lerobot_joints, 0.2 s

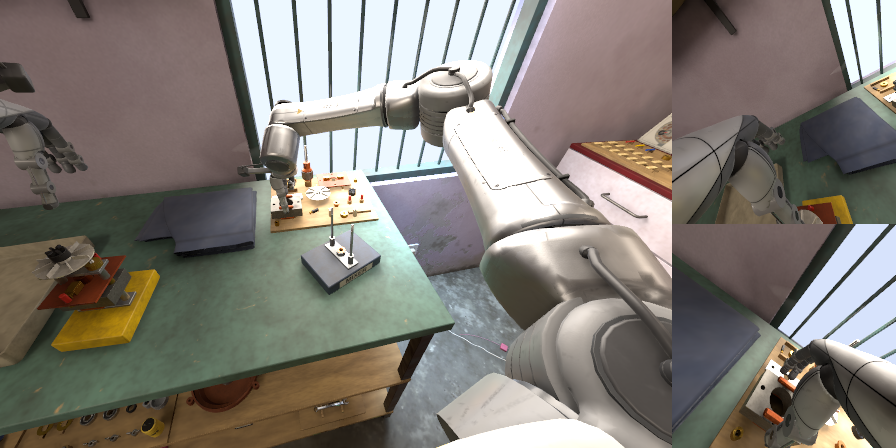R joints 94 51 -94 81 -113 62 -104, 749 -182 60, 2 -1 -100, 96 -27 2, 78, tips 11 4 134, 26 98 136, 7 98 135, -11 44 71. L joints 77 57 -44 115 66 -99 66, 659 191 275, 0 0 -100, -100 0 0, 104, tips 9 10 133, 25 -112 135, 6 -113 135, -11 -113 131. Torso joints 628. Base. Head -27 41. Camera 132 -38 496, 67 -35 -65, -46 -89 0
{"right_j1.pos": 94.1, "right_j2.pos": 51.0, "right_j3.pos": -94.1, "right_j4.pos": 81.1, "right_j5.pos": -112.7, "right_j6.pos": 61.7, "right_j7.pos": -104.3, "right_grip.pos": 75, "right_thumb_x.pos": 10.9, "right_thumb_y.pos": 3.9, "right_thumb_z.pos": 134.2, "right_index_x.pos": 25.7, "right_index_y.pos": 98.0, "right_index_z.pos": 135.5, "right_middle_x.pos": 6.9, "right_middle_y.pos": 98.0, "right_middle_z.pos": 135.3, "right_ring_x.pos": -10.8, "right_ring_y.pos": 43.9, "right_ring_z.pos": 70.9, "left_j1.pos": 77.3, "left_j2.pos": 57.5, "left_j3.pos": -43.8, "left_j4.pos": 115.3, "left_j5.pos": 66.5, "left_j6.pos": -99.3, "left_j7.pos": 66.2, "left_grip.pos": 100, "left_thumb_x.pos": 8.8, "left_thumb_y.pos": 9.9, "left_thumb_z.pos": 133.1, "left_index_x.pos": 24.9, "left_index_y.pos": -112.5, "left_index_z.pos": 134.8, "left_middle_x.pos": 6.5, "left_middle_y.pos": -112.5, "left_middle_z.pos": 135.3, "left_ring_x.pos": -11.4, "left_ring_y.pos": -113.3, "left_ring_z.pos": 131.3, "t1.pos": 628.5, "forward.pos": 0.0, "left.pos": 0.0, "turn_left.pos": 0.0, "pan.pos": -27.2, "tilt.pos": 40.6}

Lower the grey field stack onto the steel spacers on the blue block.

{"right_j1.pos": 93.1, "right_j2.pos": 50.4, "right_j3.pos": -94.4, "right_j4.pos": 81.0, "right_j5.pos": -113.9, "right_j6.pos": 61.0, "right_j7.pos": -103.2, "right_grip.pos": 75, "right_thumb_x.pos": 10.8, "right_thumb_y.pos": 3.5, "right_thumb_z.pos": 134.2, "right_index_x.pos": 25.7, "right_index_y.pos": 98.3, "right_index_z.pos": 135.5, "right_middle_x.pos": 6.9, "right_middle_y.pos": 98.4, "right_middle_z.pos": 135.3, "right_ring_x.pos": -10.8, "right_ring_y.pos": 44.0, "right_ring_z.pos": 70.7, "left_j1.pos": 77.3, "left_j2.pos": 57.5, "left_j3.pos": -43.8, "left_j4.pos": 115.3, "left_j5.pos": 66.5, "left_j6.pos": -99.3, "left_j7.pos": 66.2, "left_grip.pos": 100, "left_thumb_x.pos": 8.8, "left_thumb_y.pos": 9.9, "left_thumb_z.pos": 133.1, "left_index_x.pos": 24.9, "left_index_y.pos": -112.5, "left_index_z.pos": 134.8, "left_middle_x.pos": 6.5, "left_middle_y.pos": -112.5, "left_middle_z.pos": 135.3, "left_ring_x.pos": -11.4, "left_ring_y.pos": -113.3, "left_ring_z.pos": 131.3, "t1.pos": 628.5, "forward.pos": 0.0, "left.pos": 0.0, "turn_left.pos": 0.0, "pan.pos": -27.2, "tilt.pos": 40.6}
